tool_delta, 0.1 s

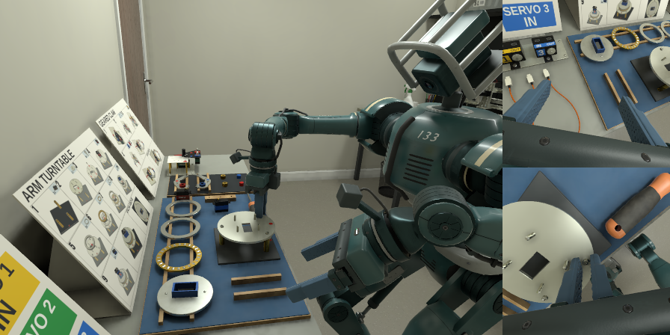R 37 416 757, 0 100 0, 37 0 93, 13. L 91 325 405, -72 64 26, 35 1 94, 91. Base. Camera 495, 1 36 93, 100 -3 0

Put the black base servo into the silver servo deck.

R503500489501501500500 L500500500 B500500500
